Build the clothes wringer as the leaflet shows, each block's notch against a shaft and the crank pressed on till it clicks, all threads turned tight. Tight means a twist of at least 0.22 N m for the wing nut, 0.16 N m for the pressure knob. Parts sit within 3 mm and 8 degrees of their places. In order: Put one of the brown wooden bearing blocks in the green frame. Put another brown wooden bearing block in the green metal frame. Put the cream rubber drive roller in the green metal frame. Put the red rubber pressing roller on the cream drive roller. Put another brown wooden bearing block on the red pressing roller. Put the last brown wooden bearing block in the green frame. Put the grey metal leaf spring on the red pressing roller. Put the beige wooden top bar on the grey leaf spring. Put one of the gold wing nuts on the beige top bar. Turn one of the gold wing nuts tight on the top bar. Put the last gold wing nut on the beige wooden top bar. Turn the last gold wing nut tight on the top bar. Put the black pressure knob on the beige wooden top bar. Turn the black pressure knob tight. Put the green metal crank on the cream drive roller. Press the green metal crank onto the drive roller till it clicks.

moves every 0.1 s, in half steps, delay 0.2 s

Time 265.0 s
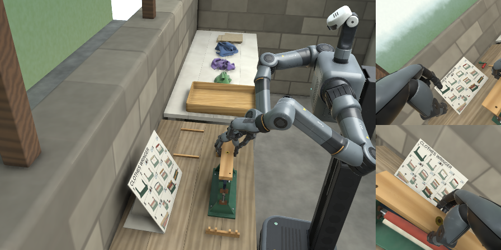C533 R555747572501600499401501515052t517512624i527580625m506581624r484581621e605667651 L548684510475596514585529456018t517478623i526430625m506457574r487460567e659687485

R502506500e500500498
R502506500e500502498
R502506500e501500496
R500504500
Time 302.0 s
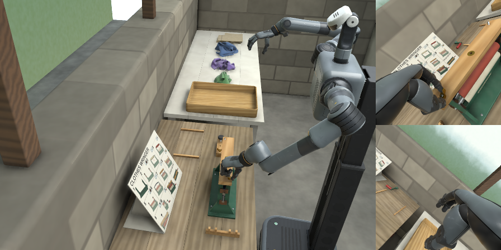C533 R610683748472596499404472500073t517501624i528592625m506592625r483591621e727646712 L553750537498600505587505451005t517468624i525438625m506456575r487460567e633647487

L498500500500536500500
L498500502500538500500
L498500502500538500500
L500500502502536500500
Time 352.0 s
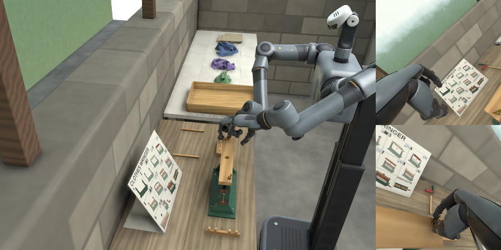C533 R556750611496600502416496554002t515533623i525560625m506544574r487541565e605660674 L550682512475596515585529456026t516482624i526425625m506456575r487460567e662611503

R499500496500528500500t502498500i500501500m500500501r500500502
R499500496500518500500t503498500
hold
hold
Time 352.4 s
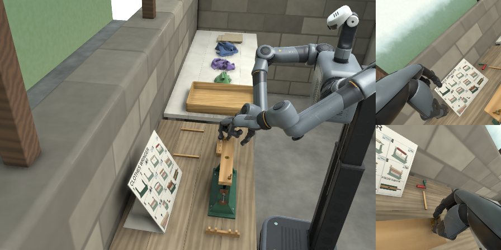C533 R556750610496600502430496571003t515533623i525560625m506544574r487540566e604663669 L550683512475596515585529456026t516482624i526425625m506456575r487460567e662612503

R500500500500500500500
R500500500500496500500t503495500i501504500
R498500500500482500500t503488500i501510500
R498500500500470500500t502482500i501514500
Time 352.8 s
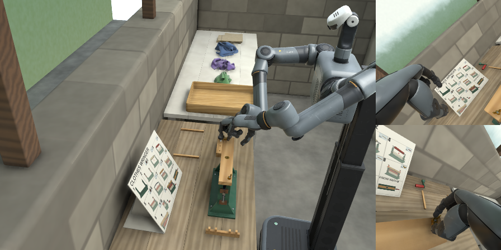C533 R557750610496600503431495572005t517531623i525561625m506544575r487541567e604663668 L550683511475596515585529456026t516482624i526425625m506456575r487460567e662612504

R500500502500464500500t501484500
R499500504500462500500t498495500
R499496504500462500500
R500492502500464500500t498504500e505474525
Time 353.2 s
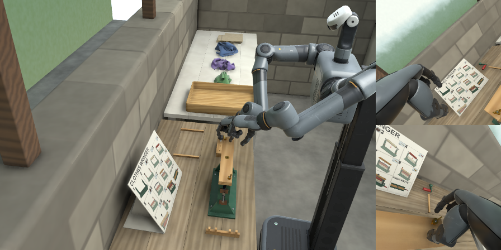C533 R556750610496600502416495555028t519514623i526575625m506544575r487541567e604661672 L550683511475596515585529456026t516482624i526425625m506456575r487460567e662612503

R500486500498468500500
R500480500498472500500
R498466502500478500500
R498458502500484500500
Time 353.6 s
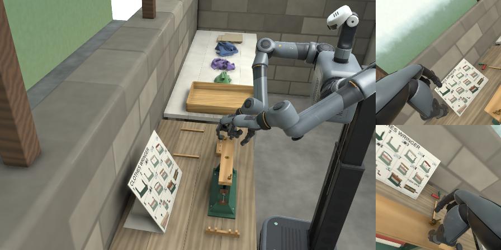C533 R556748611495600500405496532026t517517623i526575625m506544575r487541567e605656678 L550683511475596515585529456026t516482624i526425625m506456575r487460567e662611503

R500456500500490500500
R500462500500494500500e506468509
R500478500e504478503
R500492500e502494502
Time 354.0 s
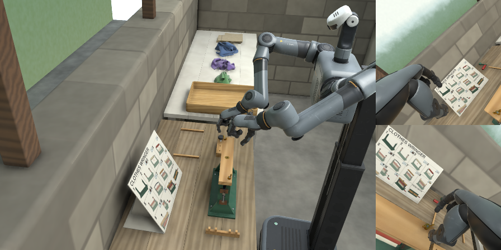C533 R556739611495600500402495521026t517517623i526575625m506544575r487541567e607651683 L550683512475596515585529456026t516482624i526425625m506456575r487460567e662612503

hold
hold
R500514500t500503500i500497500
R500528500500498500500t500508500i499492500
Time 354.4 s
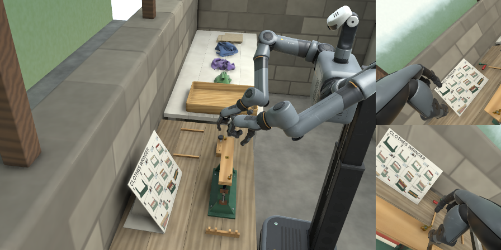C533 R556737611495600500402495520026t517517623i526575625m506544575r487541567e608648684 L550683511475596515585529456026t516482624i526425625m506456575r487460567e662612504

R502532500500488500500t500502500i500498500
R502526500500480500500t501512498i499488498m500500498r500500498
R500514502500472500500t500502500i500497500m500500501r500499500
R502504502498468500500t500503500i500497500m500500501e508488520
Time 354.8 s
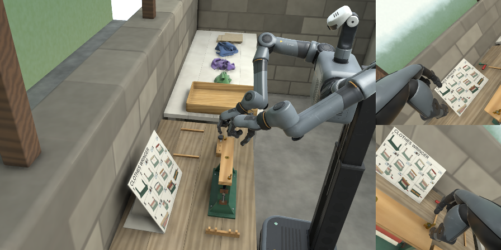C533 R556743611495600500401495515019t517522623i526571625m506544575r487541567e607651684 L550683511475596515585529456026t516482624i526425625m506456575r487460567e662612504

R502500502498466500500t499501501i500500501r500500501
R500498500500466500500t500509498i499491497m500500499r500501499
R500498500500466500500t500500501i500500501m500501500r500501500
R500500500498466500500t501505499i500496499m500500499
